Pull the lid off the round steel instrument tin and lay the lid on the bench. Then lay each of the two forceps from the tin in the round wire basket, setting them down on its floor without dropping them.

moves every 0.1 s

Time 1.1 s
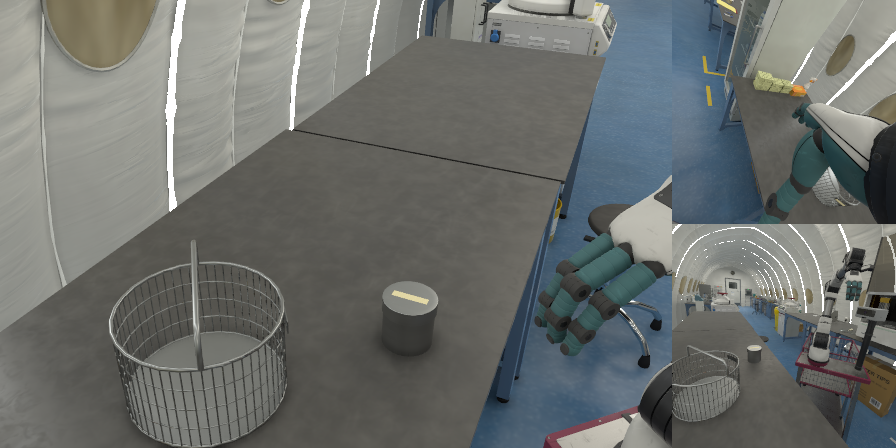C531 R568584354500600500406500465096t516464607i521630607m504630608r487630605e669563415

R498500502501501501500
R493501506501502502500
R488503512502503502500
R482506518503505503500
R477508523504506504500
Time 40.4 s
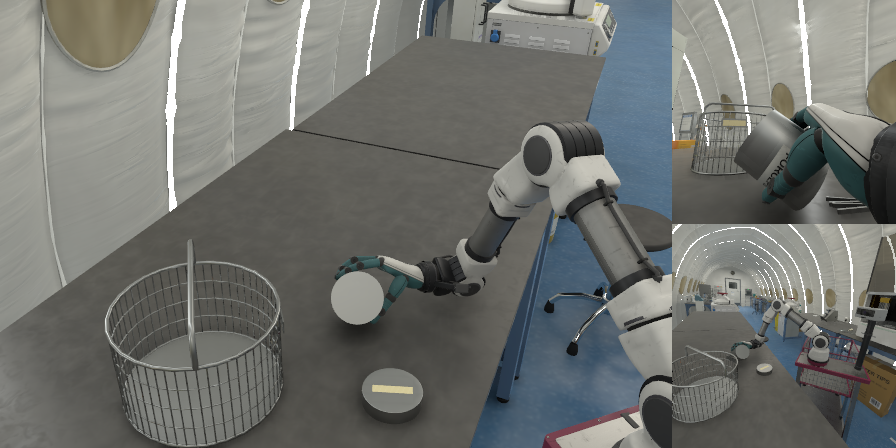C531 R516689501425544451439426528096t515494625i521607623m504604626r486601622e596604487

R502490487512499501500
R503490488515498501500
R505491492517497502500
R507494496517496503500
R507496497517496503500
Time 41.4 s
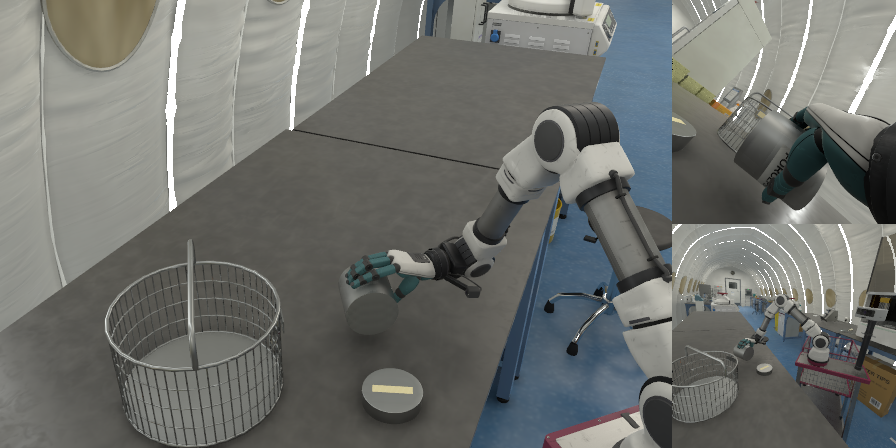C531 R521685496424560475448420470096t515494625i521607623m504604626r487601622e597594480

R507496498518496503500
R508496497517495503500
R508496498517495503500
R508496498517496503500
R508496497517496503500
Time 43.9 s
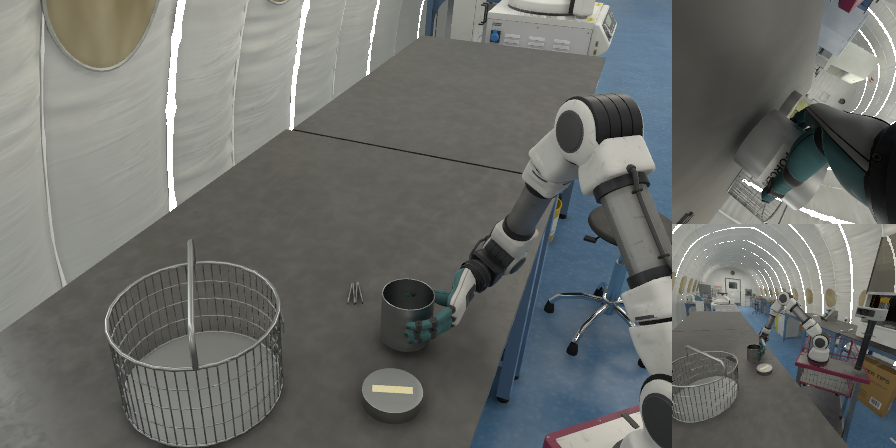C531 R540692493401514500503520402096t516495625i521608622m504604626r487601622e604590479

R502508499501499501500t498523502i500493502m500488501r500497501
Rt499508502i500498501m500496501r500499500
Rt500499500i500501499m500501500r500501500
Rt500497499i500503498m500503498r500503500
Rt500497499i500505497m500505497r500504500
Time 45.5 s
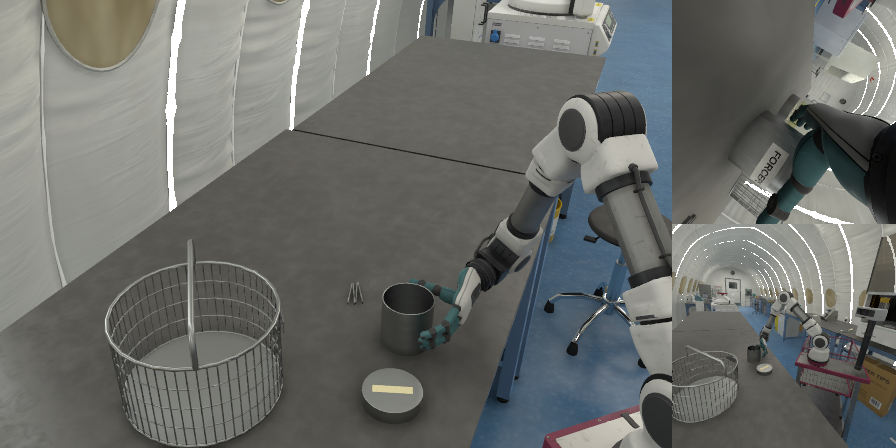C531 R544691493402519500504519402096t515470612i521624612m504624613r488625610e605588477

R531466499495501488500
R533463499495502487500
R530466499495502488500
R523474499496501491500
R516482500497500494500
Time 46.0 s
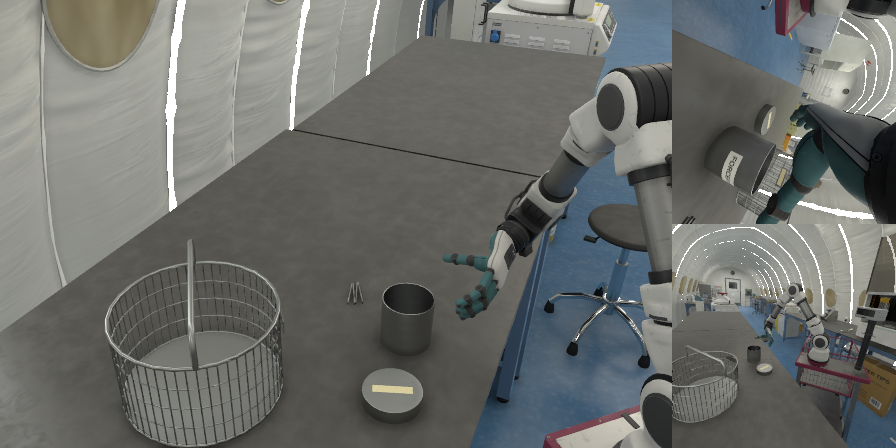C531 R559675493408540500504510401096t515470612i521624612m504624613r488625610e611573462

R509490500
hold
R501499499500500500500
R501499499
hold
Rt500501501i499497503m500493502r500498501
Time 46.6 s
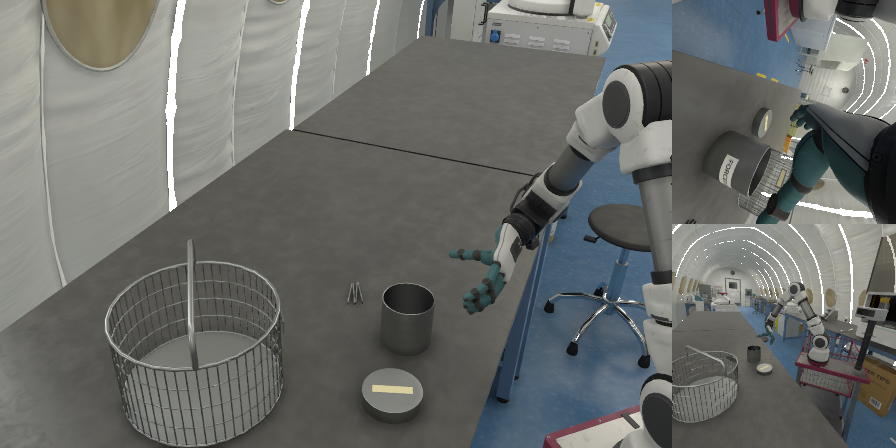C531 R561673493409542500504508400096t515470612i521624612m504624613r488625610e612572460

Rt501507505i497492507m500463503r499480506
Rt502512508i495487509m501432485r500436497
Rt500516509i495485509m502433466r502423472
Rt500512506i497488506m502458461r503441455
Rr503476463
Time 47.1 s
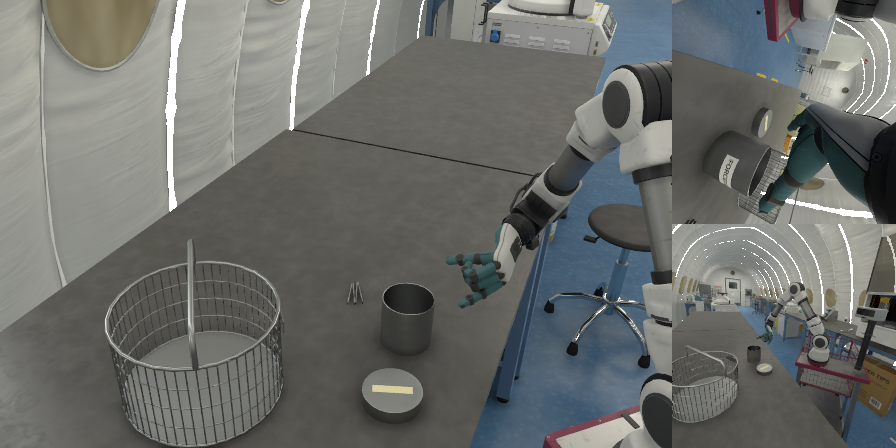C531 R561673493409542500504508400075t516486622i515607623m506546581r489542580e612572460

Rt500503501m501496490
Rm500499496r500499493
R501498500t500511502i500495502r500500495
R499498503498503498500t500516500i500489501
R497497507496506497500t499515498i499489501
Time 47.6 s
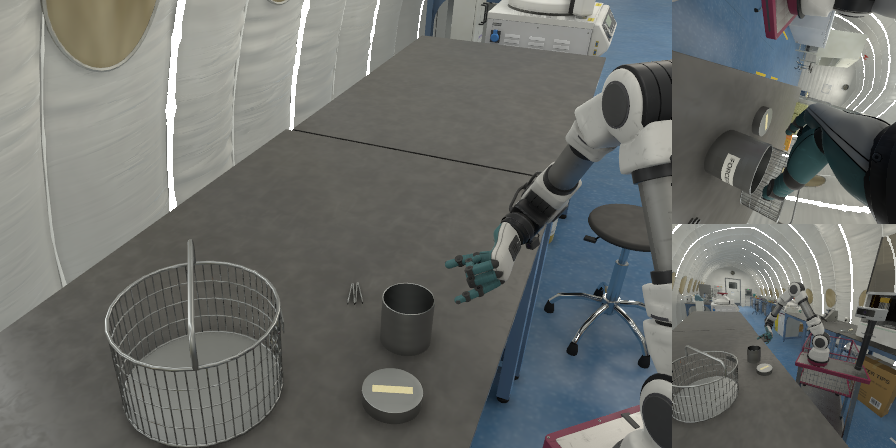C531 R560673494410544501501506400055t516500624i515597626m506544575r490540567e611572460

R494496511494509495500t499511493i499488496
R492496515492512493500t500511487i500488489
R491496517492514492500t500511485i501486483
R491496517492514493500t501510488i501489486
R489496516491514493500t501505494i501497492
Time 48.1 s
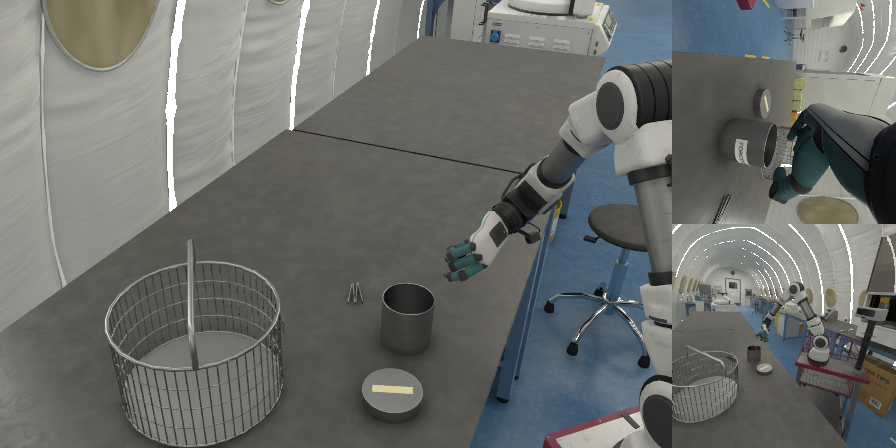C531 R555672504419557514478492403028t516517607i516577608m506544575r490540566e609572460

R489496516491514492500i501497498
R489497516491515492500t500503500i500499500m500500499r500500499
R488497515492515493500t500507499i500495499m500500498r500500498
R487498513492514492500t500502500i500498500m500500499r500500499
R487499513491514492500t500504499i501494499m500500498r500500498
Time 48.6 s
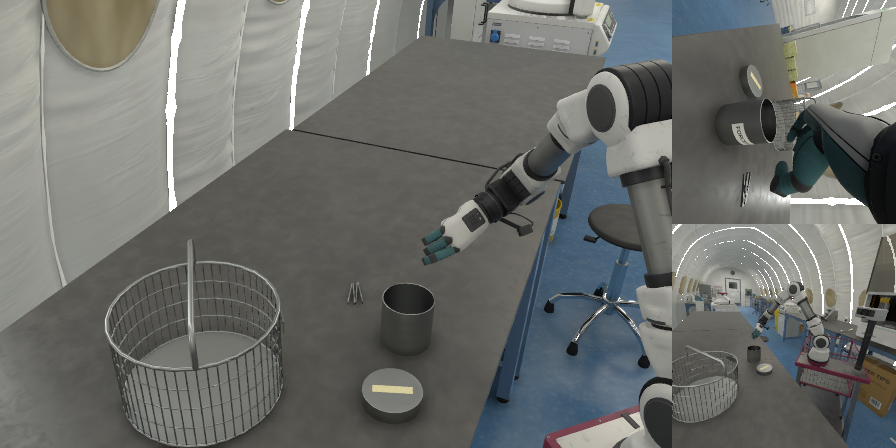C531 R548672512435572523451482415021t517522606i517573607m506544573r490540565e605572458

R487500513491514493500t500497501i500501501m500500501r500500501
R486500512492514492500
R485501512492515492500e493501498
R484501511491515493500t500498500
R485502511491514493500
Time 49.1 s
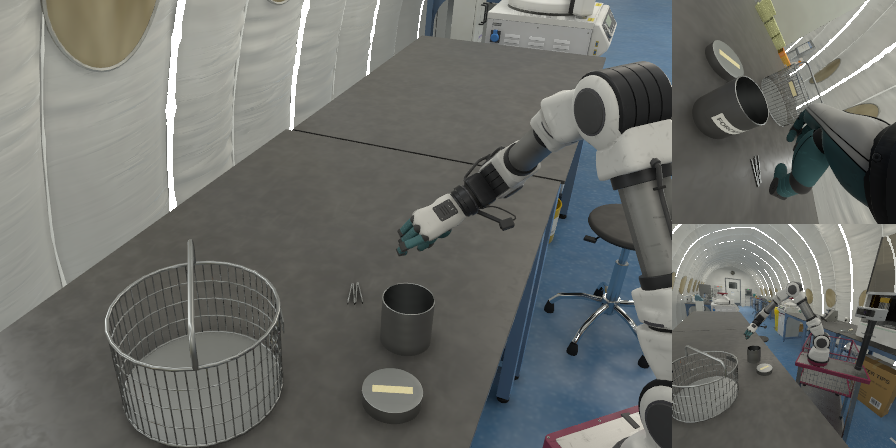C531 R540674519453585524427478435024t516520607i517574608m506544574r490540566e601573457

R483503510492514492500
R483503510492514492500
R483503509492514492500
R482505508491514492500
R481506508491514492500
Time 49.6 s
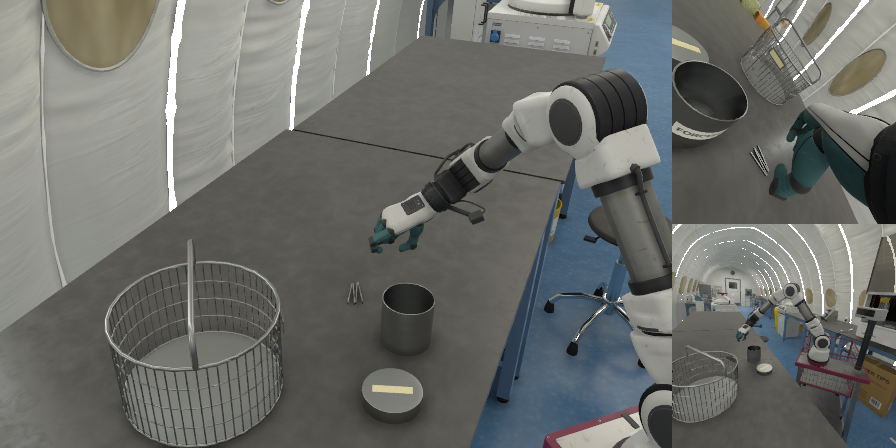C531 R530678525474595518410483461025t517519607i517574608m506544574r490540566e592575456

R481506507492514493500
R481506506492514493500
R480507506492514492500
R480507506492514492500
R481507505492513493500
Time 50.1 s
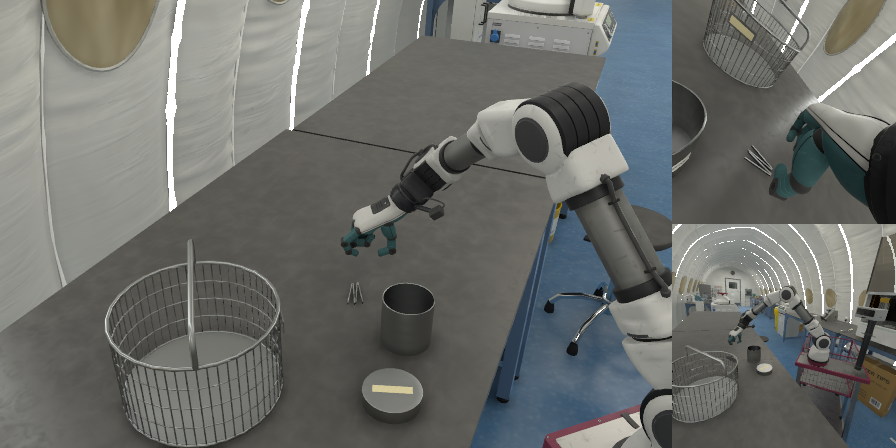C531 R520683528492599507401493488025t517519607i517574608m506544574r490540566e581581456

R483506504493512494500
R487505503495510495500
R492503502497506497500
R497500501498503498500
hold
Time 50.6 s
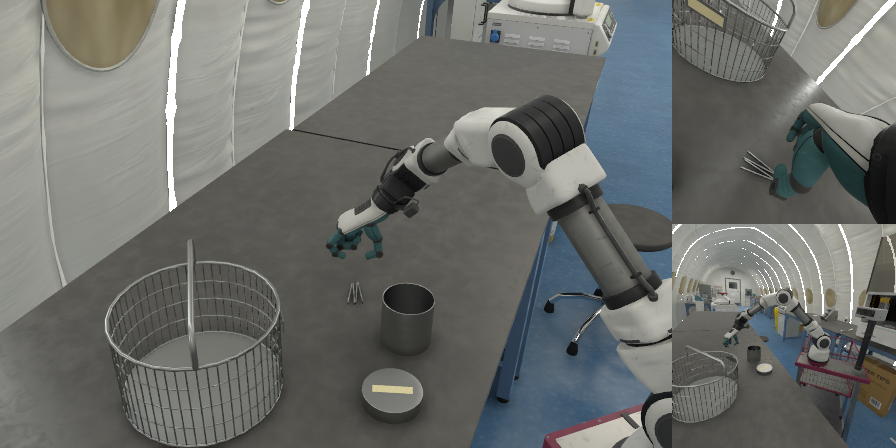C531 R514685529501600500400501502025t517519607i517574608m506544574r490540566e574585456

R501498499
hold
R501500499
R502508499
R502518499
R502524499
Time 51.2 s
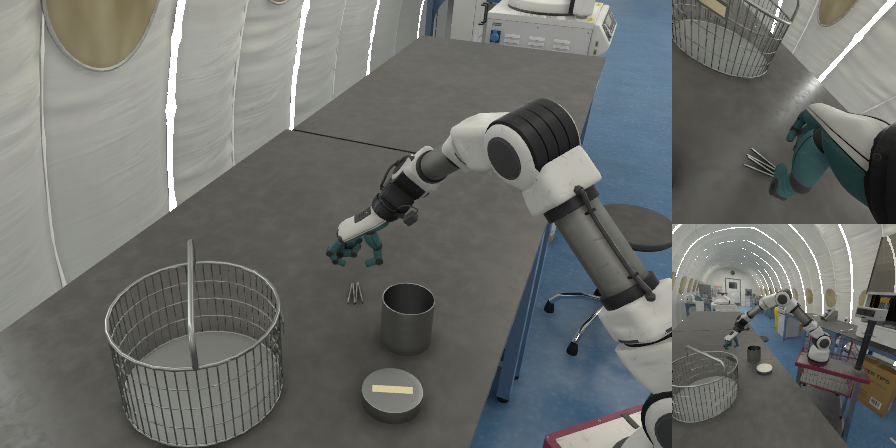C531 R514691529501600500400501501025t517519607i517574608m506544574r490540566e573587457

R502527499e498512513
R502527498
R502525499
R501520499
R502513500
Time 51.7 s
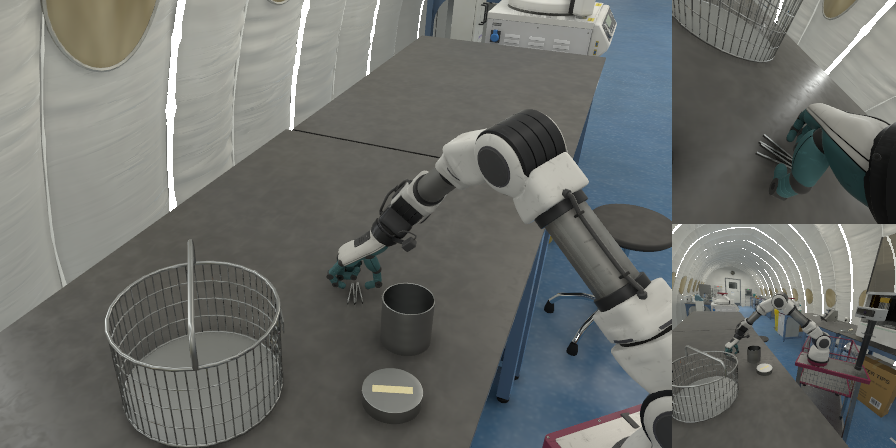C531 R515705529501600500400501501025t517519607i517574608m506544574r490540566e571593463

R501510499
R501508499
R501503499
hold
hold
Rt500505500i500495500
